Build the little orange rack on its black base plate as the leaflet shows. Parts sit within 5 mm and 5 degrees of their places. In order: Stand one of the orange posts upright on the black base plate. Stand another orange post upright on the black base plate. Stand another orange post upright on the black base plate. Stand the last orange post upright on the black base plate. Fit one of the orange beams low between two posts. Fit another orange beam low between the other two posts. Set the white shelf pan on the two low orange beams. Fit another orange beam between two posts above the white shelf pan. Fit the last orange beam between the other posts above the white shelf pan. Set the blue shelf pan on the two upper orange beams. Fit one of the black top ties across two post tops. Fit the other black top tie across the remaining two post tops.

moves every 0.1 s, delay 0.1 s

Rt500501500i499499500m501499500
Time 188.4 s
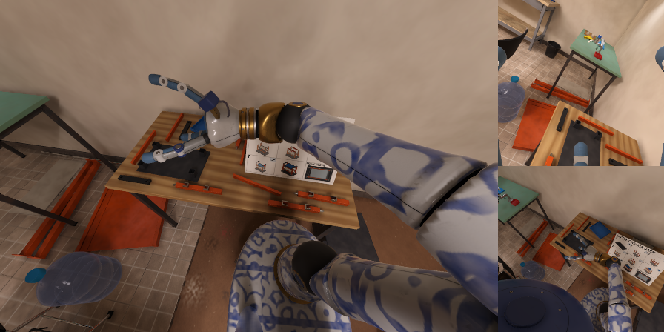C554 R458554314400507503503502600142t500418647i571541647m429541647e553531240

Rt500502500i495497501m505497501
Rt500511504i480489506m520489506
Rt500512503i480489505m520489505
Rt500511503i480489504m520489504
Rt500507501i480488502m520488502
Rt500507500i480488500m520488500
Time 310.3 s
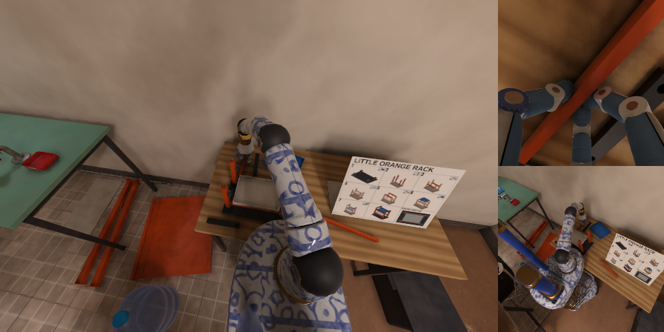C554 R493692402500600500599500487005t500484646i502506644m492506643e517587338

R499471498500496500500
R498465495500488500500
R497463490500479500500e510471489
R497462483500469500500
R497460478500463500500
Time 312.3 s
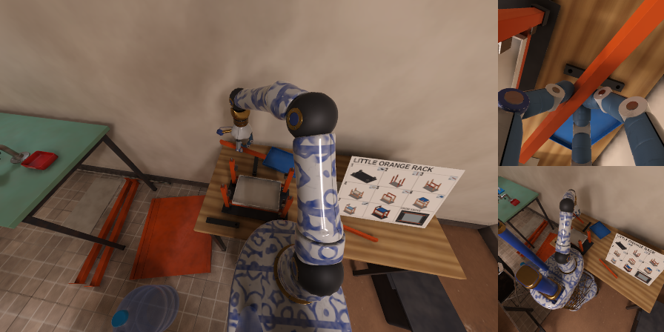C554 R490645383500600500528500596005t500484646i502506644m492506643e530552319

B480467500
B477463500
B478464500
B481468500
B485476500
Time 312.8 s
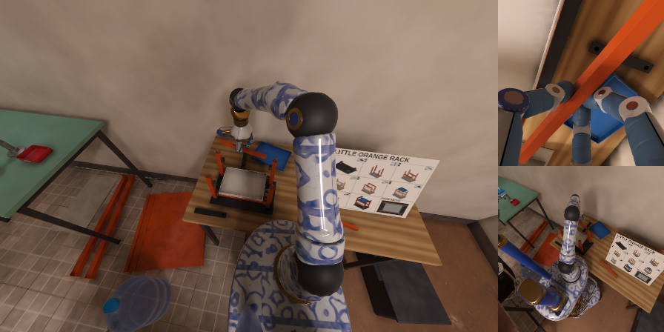C554 R489645383500600500528500596005t500484646i502506644m492506643e528552320

B492487500
hold
R499500501
hold
hold
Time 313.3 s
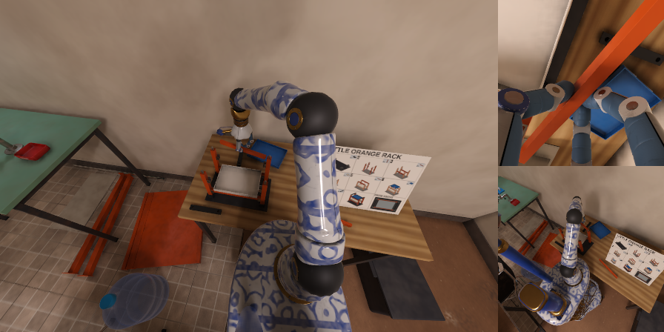C554 R490645383500600500528500596005t500484646i502506644m492506643e530552319

hold
hold
R498500493499497500500
R497500487499494500500
R497499486499493500500
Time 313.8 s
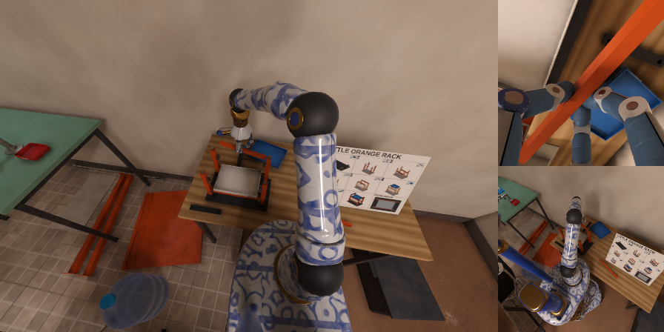C554 R489645382500600499527501596005t500484646i502506644m492506643e530551319

R498499487499493500500
R500499488499495500500
R502500488499495500500
R501500489499494500500
R499500491500492500500
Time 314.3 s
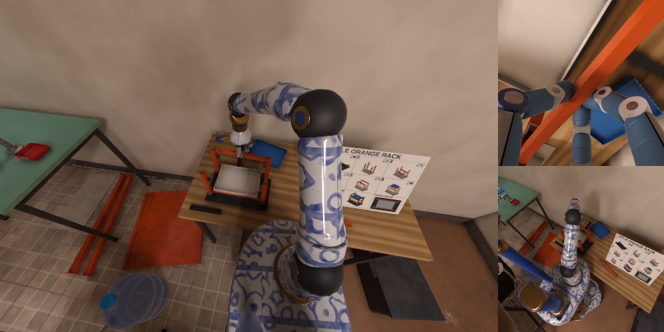C554 R489645374500600498515502599005t500484646i502506644m492506643e531548315

R498503493500494500500
R499506496500496500500
R499509498
R499511499
R499513500
